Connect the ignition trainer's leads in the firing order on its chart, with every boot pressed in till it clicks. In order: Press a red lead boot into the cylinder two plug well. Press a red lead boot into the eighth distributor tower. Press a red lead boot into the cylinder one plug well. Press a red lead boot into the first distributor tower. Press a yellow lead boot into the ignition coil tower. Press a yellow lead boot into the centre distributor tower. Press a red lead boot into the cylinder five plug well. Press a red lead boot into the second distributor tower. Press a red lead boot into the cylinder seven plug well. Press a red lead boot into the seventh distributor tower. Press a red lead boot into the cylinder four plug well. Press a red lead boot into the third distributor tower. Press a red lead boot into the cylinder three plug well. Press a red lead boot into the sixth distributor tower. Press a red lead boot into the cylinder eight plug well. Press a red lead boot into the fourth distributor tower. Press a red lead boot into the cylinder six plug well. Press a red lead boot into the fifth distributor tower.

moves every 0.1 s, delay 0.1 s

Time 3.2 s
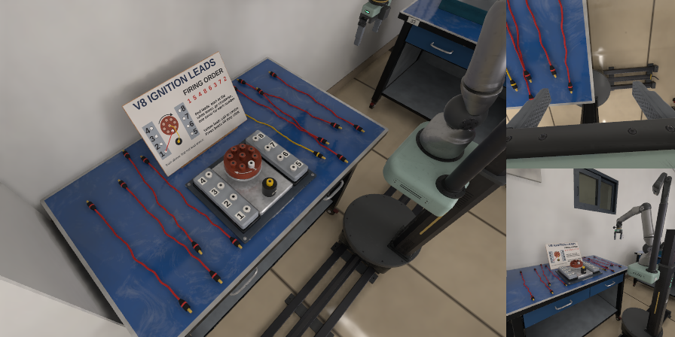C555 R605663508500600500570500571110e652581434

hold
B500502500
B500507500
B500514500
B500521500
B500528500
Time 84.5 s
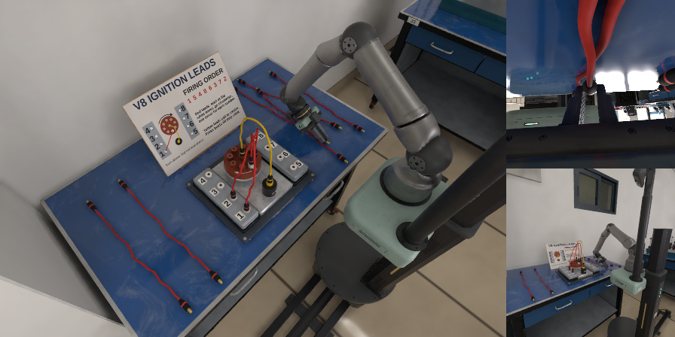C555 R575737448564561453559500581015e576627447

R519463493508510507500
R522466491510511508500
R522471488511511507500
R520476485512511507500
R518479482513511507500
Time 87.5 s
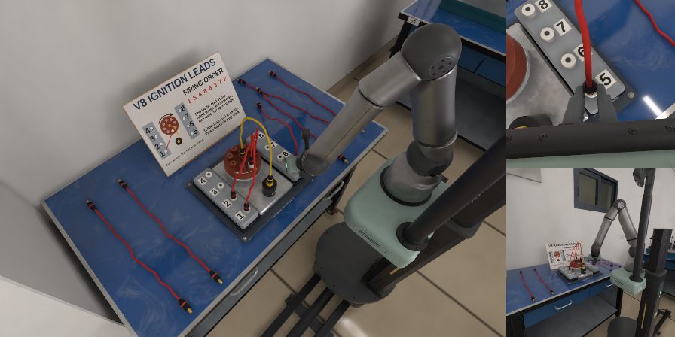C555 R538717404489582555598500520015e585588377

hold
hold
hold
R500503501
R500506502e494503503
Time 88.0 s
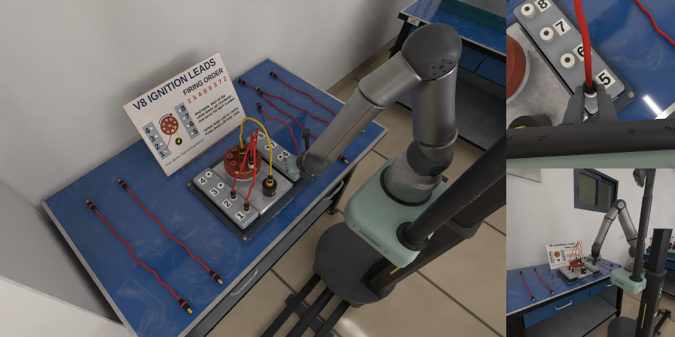C555 R538717404489583555598500520015e585588377

R499508502
R500509501
R500509499
R500510500
R500511500500500500500
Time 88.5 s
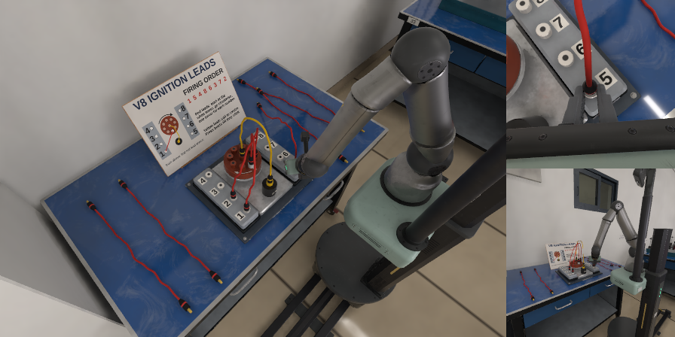C555 R538722404489582556598500520015e581590377

R500512500
hold
hold
R500503500
R501499500
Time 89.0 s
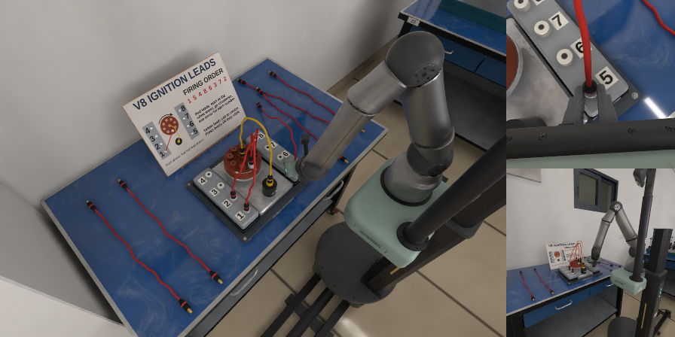C555 R538723404489581557598500520015e579591376

hold
R501498500
hold
hold
R500499500500500500514
R501499500500500500509
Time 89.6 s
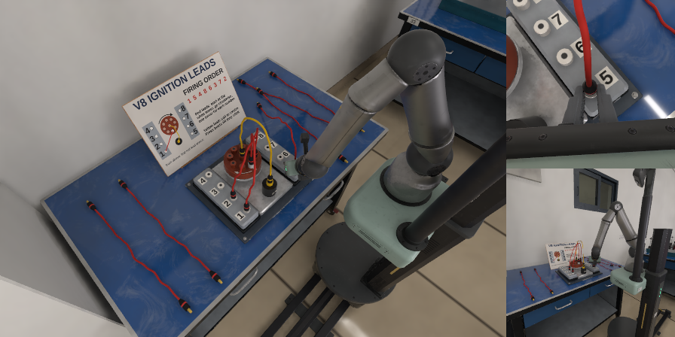C555 R538723404489583555598500520015e580591377

hold
hold
R500493495
R501481488500499500500
R500473485499495499500
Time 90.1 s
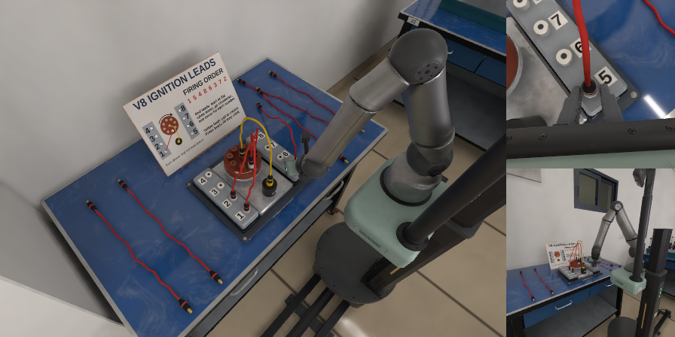C555 R539722404489583555598500520024e581590377

R497473488497489496500
R494478494495485495500
R492484499495483494500
R490489502495482493500
R490491503496483493500
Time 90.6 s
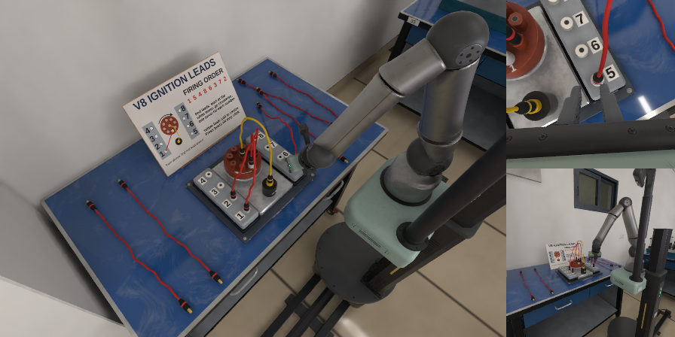C555 R537709399483587547591496540024e597583380

R492492503497487495500
R496497501498493498500
R499500501
hold
hold
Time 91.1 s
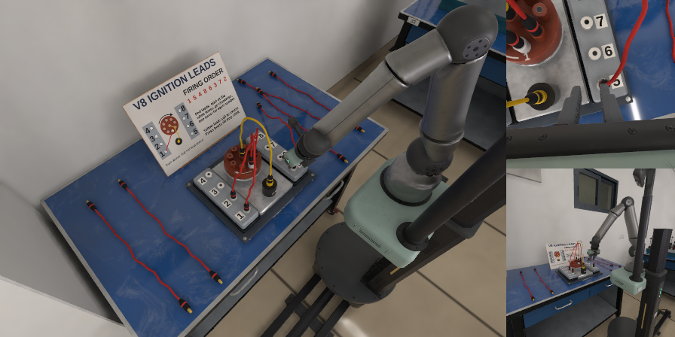C555 R533706400482590539581492558024e600582382

R496497503499493497500
R493493505498485494500
R491492507497483493500
R491493507497483493500
R491494509498482492500
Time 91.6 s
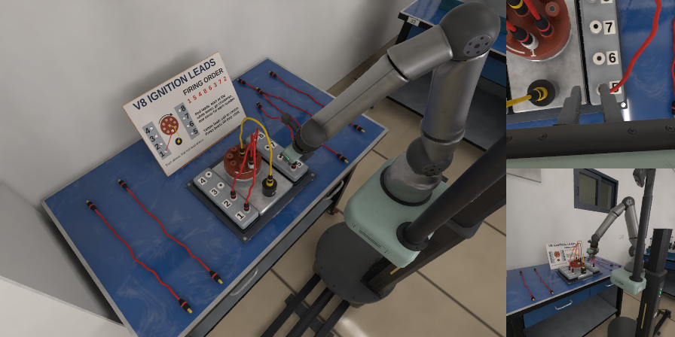C555 R531704402482592533570488571024e602582384

R492495510498482492500
R493495511498482493500
R493496513499482493500
R494496514499482492500
R494497515499482492500
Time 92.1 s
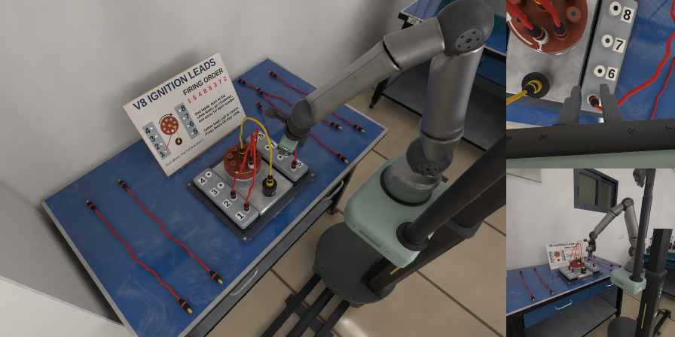C555 R527701408485596524540483590024e601582389

R495497518499483493500
R496498520500483493500
R497500521500482493500
R498501523499482493500
R498501526499482492500
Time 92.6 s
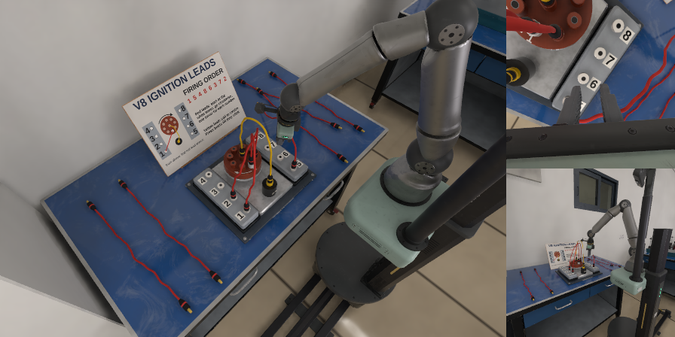C555 R524700418492598519505481598024e597584395

R499502527500482492500
R499503528500483493500
R500503529501483493500
R500504531501482492500
R499505531501482492505
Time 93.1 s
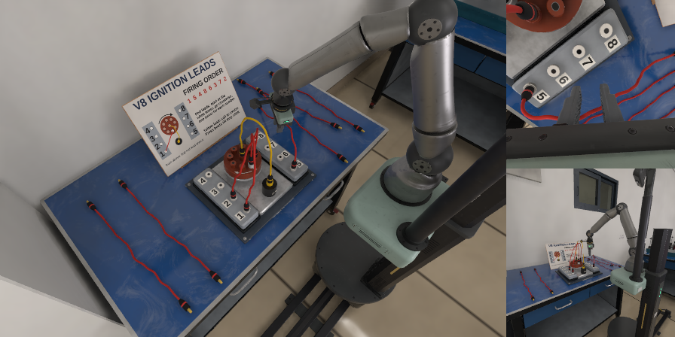C555 R523701433500599517470484594024e593588405

R499506532501483493500
R499506531502483493504
R499507531503483492500
R498507531503483492505
R497507530504483493500
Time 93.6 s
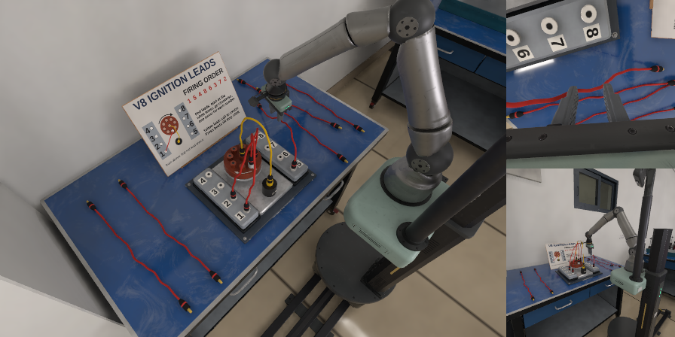C555 R523704450509597521439489578033e587594415

R496507529504483494504
R495508529505483494500
R494508529506483494504
R493507527506482495500
R493508526506482495505
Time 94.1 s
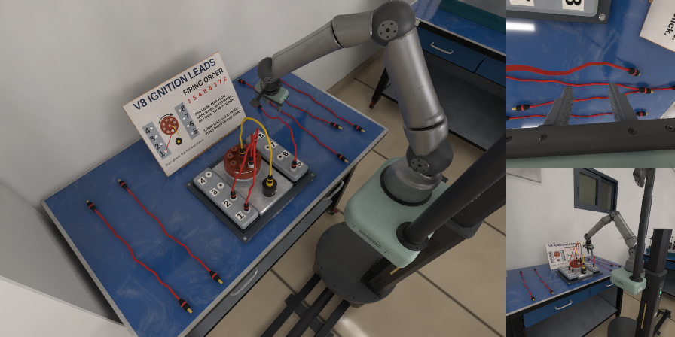C555 R521708466512594532416493553046e582600421

R493508526507483495500
R492508526507483496504
R492509525507483497500
R492509525507483497500
R490510523508482498500e496508508
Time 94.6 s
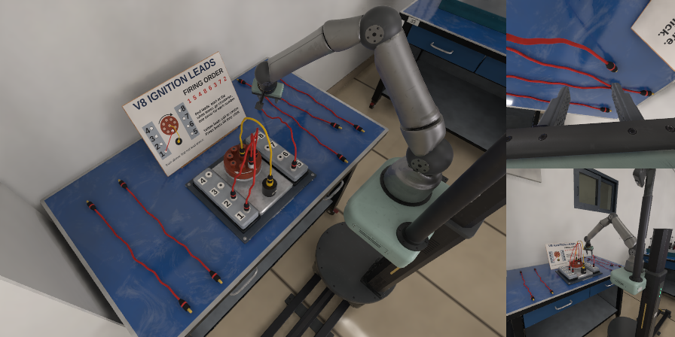C555 R517713481507588546403496522055e578605425

R490510523508482499500e496508507
R491511523508483499500
R491512522508483499500
R491514521507483500500
R492516518507485501500
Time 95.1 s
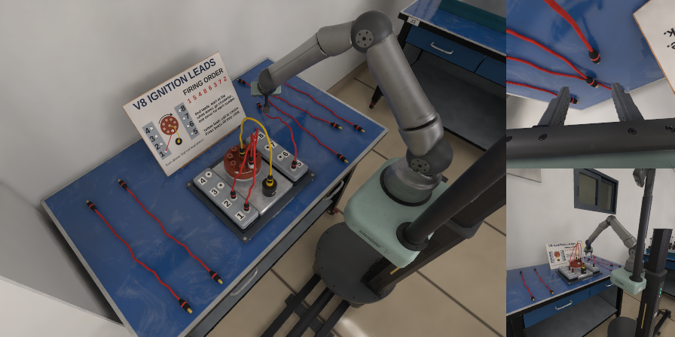C555 R511719493493581559401499488055e575610429

R494517511505489501500
R496516505503492501500
R498510503
R499503501501499500500
hold
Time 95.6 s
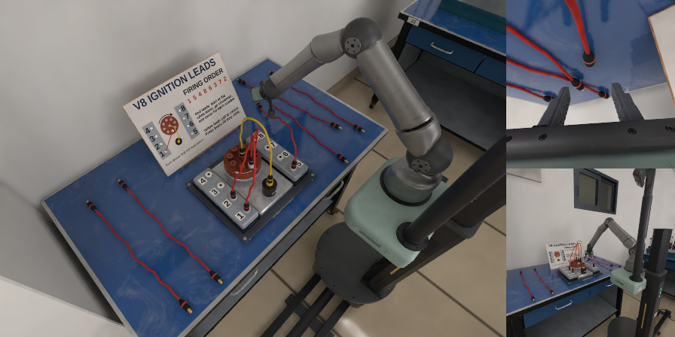C555 R508727499480576562405500470055e571614430

hold
hold
hold
R499510504500500500471
R498521507499500500500
R498526506
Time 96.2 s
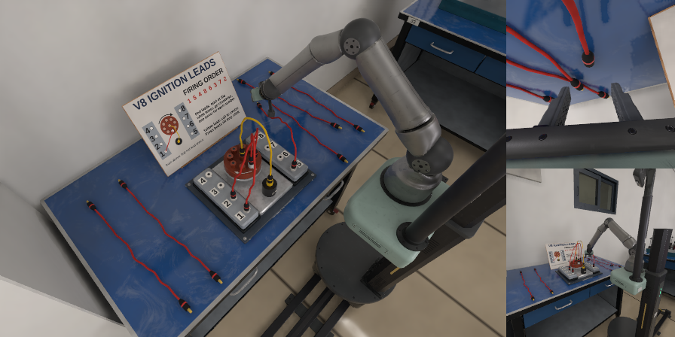C555 R508728500480576563405500470040e570616430

R500525502
R501520499
R501513498
R500506498
hold
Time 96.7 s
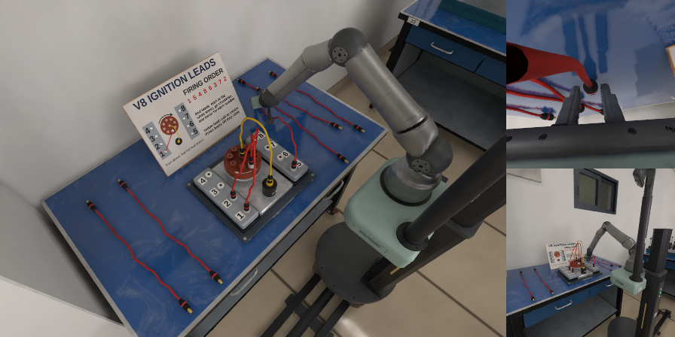C555 R508740501480576562405500470026e565623433

hold
R500500500500499500474
hold
hold
hold
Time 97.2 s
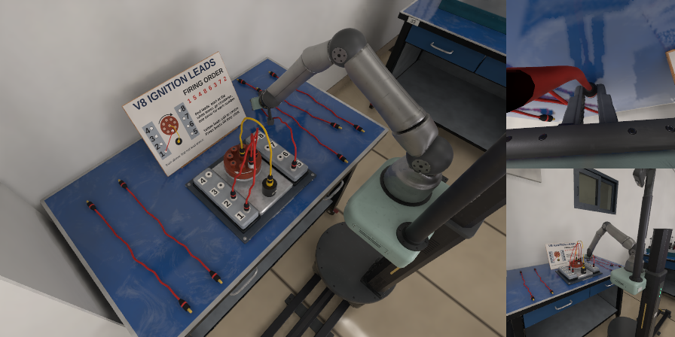C555 R508740501480576562405500469015e565624434

hold
hold
R500486497499500500500
R499472492498499499500
R498463482496496498500
R498462472495494496500e524469491
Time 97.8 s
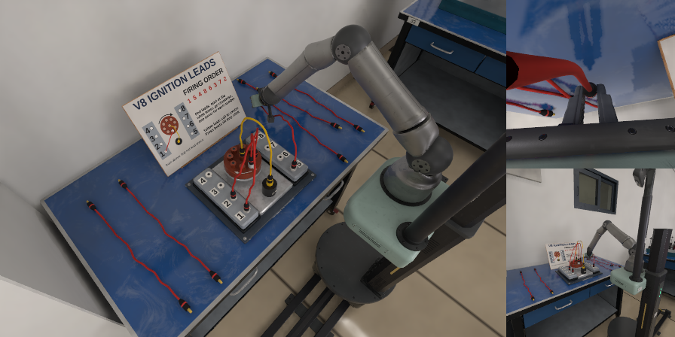C555 R508734499480577561405500468015e567619432

R499463465494493495500
R499465461492492495500
R498468459491492495500
R497470457491492494500
R496472456491491493500
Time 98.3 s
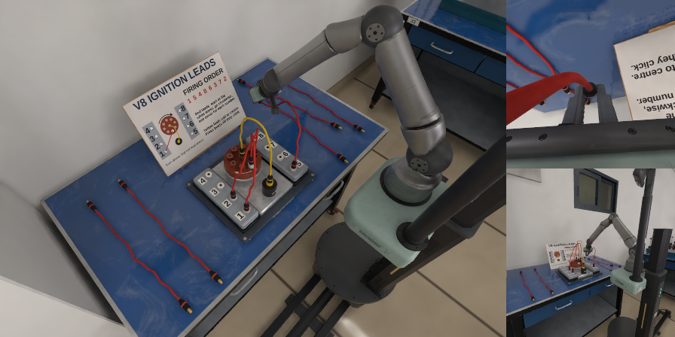C555 R507715480479585548410503456015e581604427

R496472455490491492500
R495473455489491491500
R493474456488490491500
R491477459487490490500
R490479462487491490500
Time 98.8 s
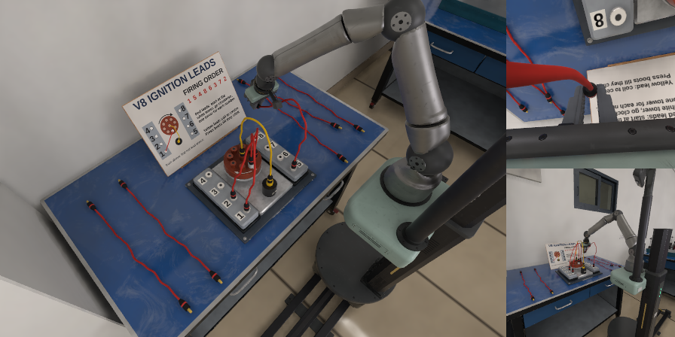C555 R504700456485595528420505440015e589598425

R488484465487491490500
R487487467487491489500
R484491468487491489500
R482494468488491489500
R479498465489491489500
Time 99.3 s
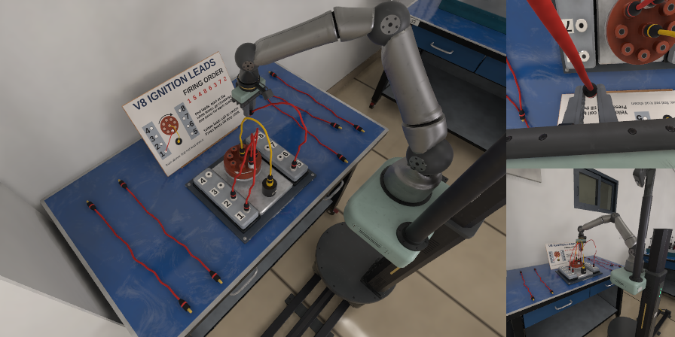C555 R497691436502600503433503426015e582604429

R477502462489491488500
R479504460490491488500
R484504460490491488500
R493501463491491487500
R500500468492491486500
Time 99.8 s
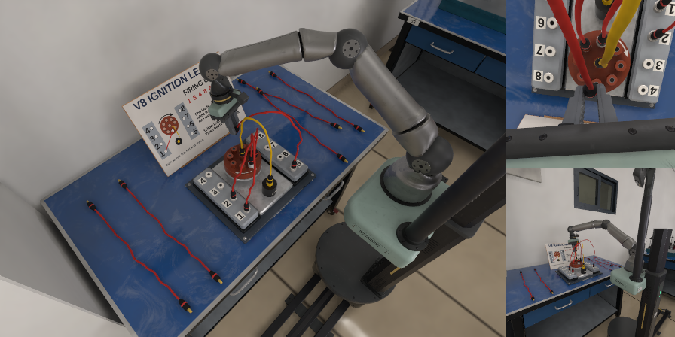C555 R486691416525596485448500415015e561621426

R508501470492491485500
R513507472493492486500
R514520479495495489500
R513532486497497493500
R508534494
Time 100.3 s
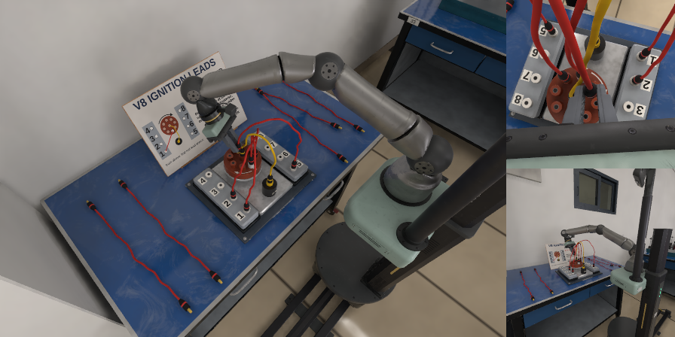C555 R490695400550584479461500408015e550633419

R503527500
R500515501
R500507501
R500501501
hold
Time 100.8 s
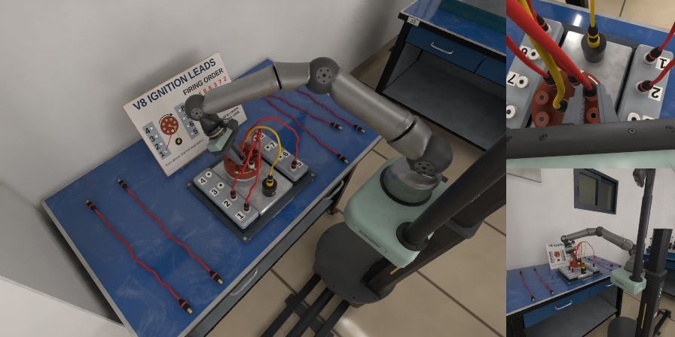C555 R492706398553582478462500407015e549637421

hold
hold
hold
hold
hold
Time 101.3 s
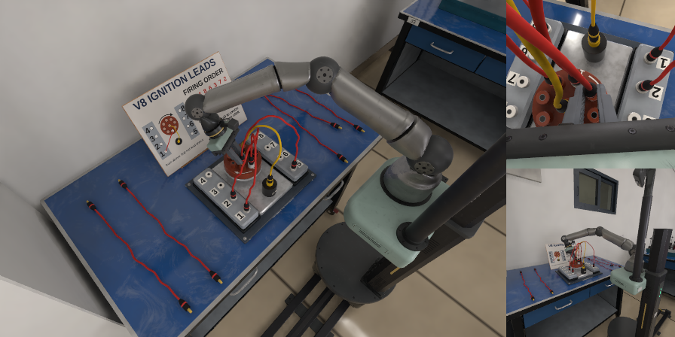C555 R492706399553582478462500407015e549636421

hold
R500502499
R500505499
R500507499
R500509499
R500510500
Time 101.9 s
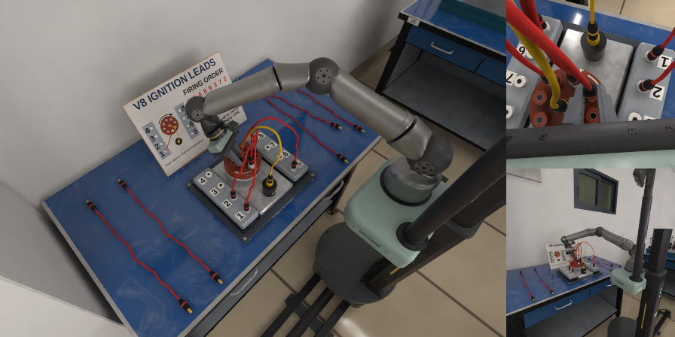C555 R492708398553582478462500407015e549637421

R500510500500500499500
R500512500
R500512500
R500511500
R500507500
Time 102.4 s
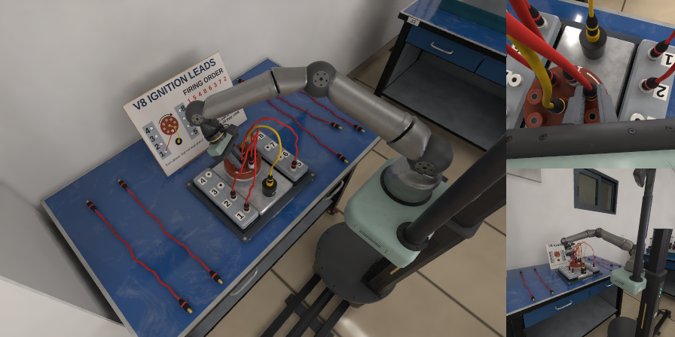C555 R492711398554581478462500407015e547640421

R500503500
R501499500
R501498500
hold
hold
R500498500500500500514
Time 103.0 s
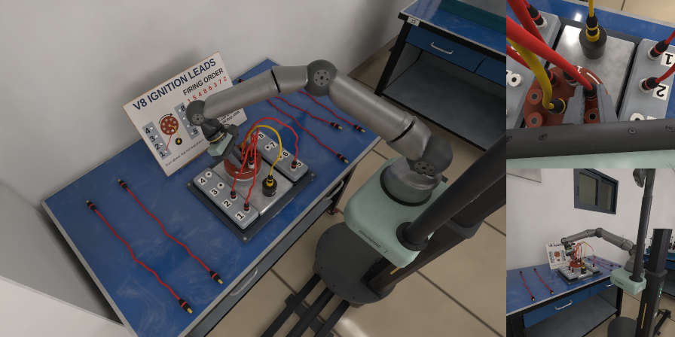C555 R492711398553582478462500408015e548639421

R500498500500500500509
hold
hold
R496494502
R489483505
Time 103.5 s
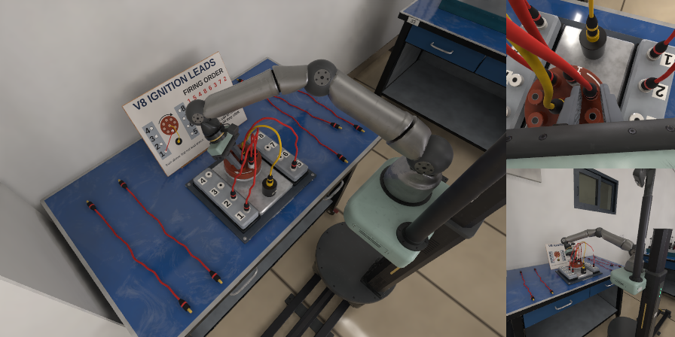C555 R492710398553582478462500408024e548639421

R485476509501504501500
R485474513502511504500
R489478514503515505500
R493484514504517505500
R496490513504517505500
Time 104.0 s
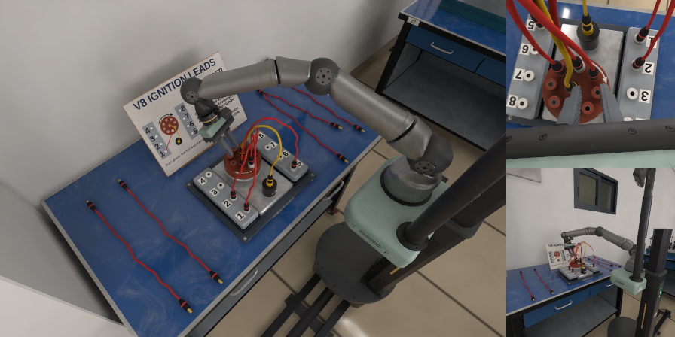C555 R485698404544586473447501415024e548637420

R497491513505517506500
R498492512505517505500
R499493511505517505500
R500495508504513503500e514487508
R501497504502506501500
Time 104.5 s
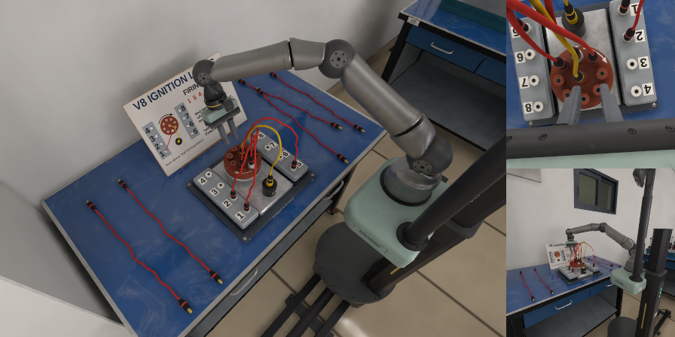C555 R484694411526592470423501437024e557627425

hold
hold
R500498505503508502500
R501496509505515503500
R504494511506517503500
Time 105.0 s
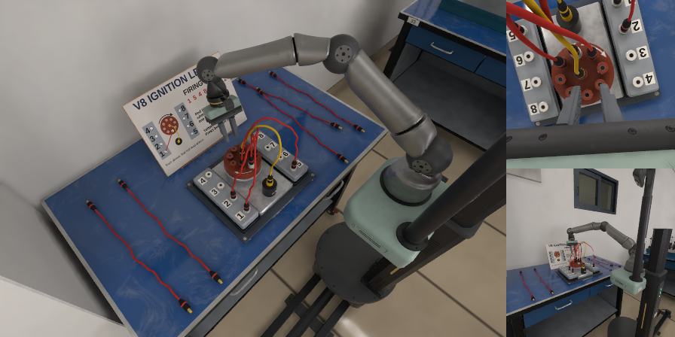C555 R484693413521593471416502446024e560624427

R504495511507517503500
R505496510507517503500
R507496510507517502500
R508497510507517501500
R509498510507517501500
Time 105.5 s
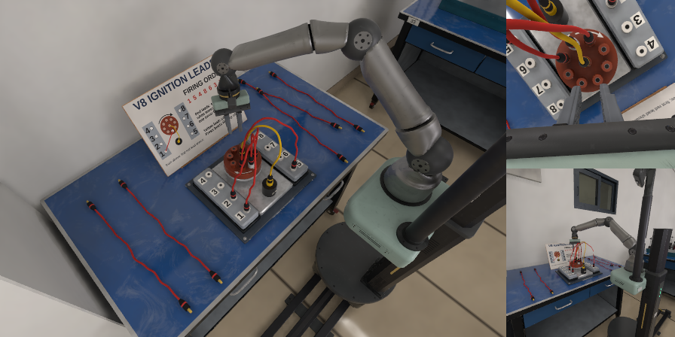C555 R487691418508597478403503476024e569613426

R511499510507517500500
R513499509508517499500
R515500508508517499500
R517500508508516499500
R519502509507516498500
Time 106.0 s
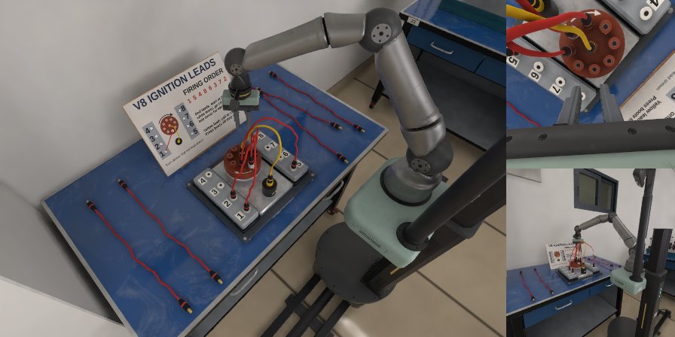C555 R494691423504599491401504509024e577603421

R521503507507517497500
R524503506507517497500
R526504506507517497500
R528505506507517496500
R529506505507516495500
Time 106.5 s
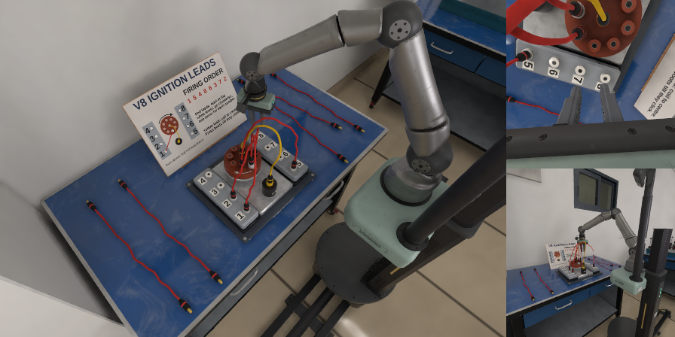C555 R507692427508600502409506541024e583596414

R530507504506516494500
R531508504506517494500
R531508504506517494500
R531508503505516494504
R531509503505516494500
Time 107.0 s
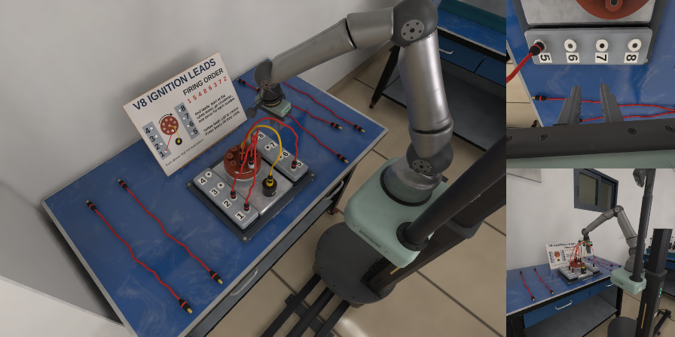C555 R524696429520598510427508568026e587591409

R531509503505517493503
R531509502505517493500
R530509502504517493504
R529509501504517493500
R528509501503516493504
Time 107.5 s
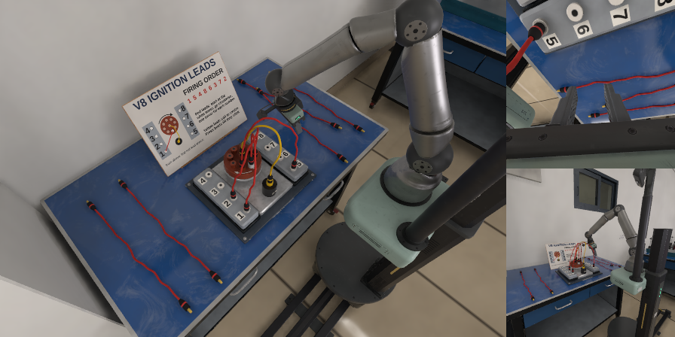C555 R541701431535593509454509588035e589590407

R527509500503516492500
R526509501503517492503
R524510501502517492500
R523509500502517492504
R522509500502517492500
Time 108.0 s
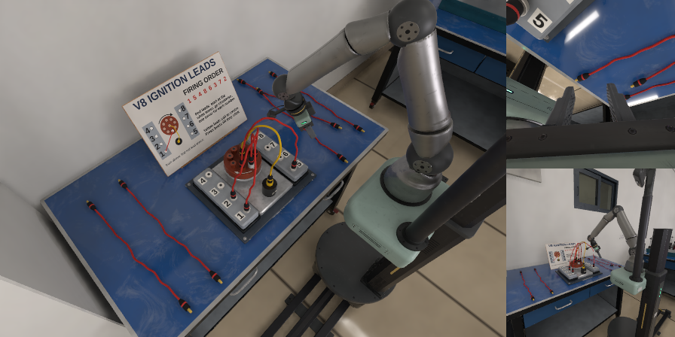C555 R555707431550587500486508599046e587592409

R522509500501516492504
R521509501501517493500
R521509500500517493503
R520509500499517492500
R519509500499516492503
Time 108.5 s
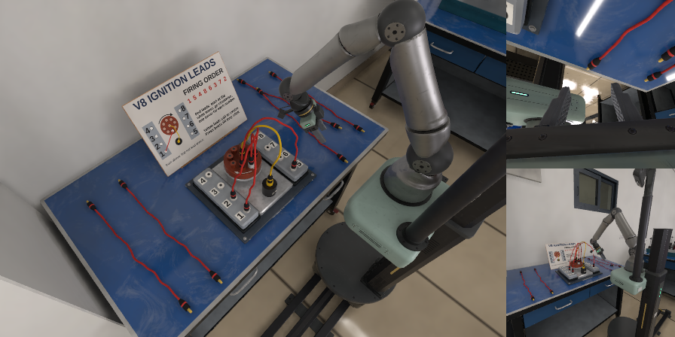C555 R567712431559579484519506598053e584595414

R519510500499516492500
R519510499499517492500
R518510500498517492500
R517511500498517493500
R517512500497517493500
